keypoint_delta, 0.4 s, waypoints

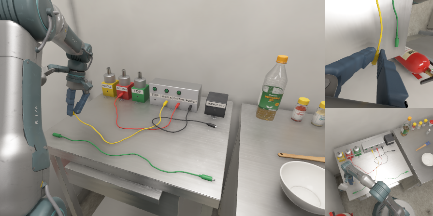R -374 421 685, -23 93 -27, -67 -35 -65, 10. Base. Camera 481, 0 50 86, 100 0 0

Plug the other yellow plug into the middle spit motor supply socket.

R520496555489501521493510547 B500500500
